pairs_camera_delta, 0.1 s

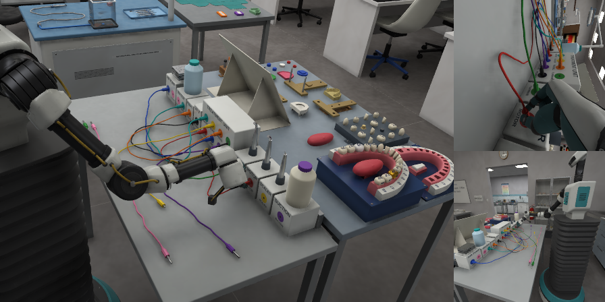R 56 111 1560, 53 41 74, -53 -52 67, 0, tips 17 37 124, 16 59 126, 6 45 63, -11 43 56, -22 42 51. Base. Camera 1022, 9 -82 -57

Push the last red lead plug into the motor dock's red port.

position x=+5 y=-1 z=+1 rotation rx=+0.1 ry=+0.3 rz=-0.1 grip=-1 thumb thumb_x=+1 thumb_y=+29 thumb_z=-13 index index_x=+6 index_y=-30 index_z=-15 middle middle_x=+0 middle_y=+0 middle_z=+0 ring ring_x=+0 ring_y=+0 ring_z=+0 little little_x=+0 little_y=+0 little_z=+0 | base forward=+0 left=+0 turn_left=+0.0
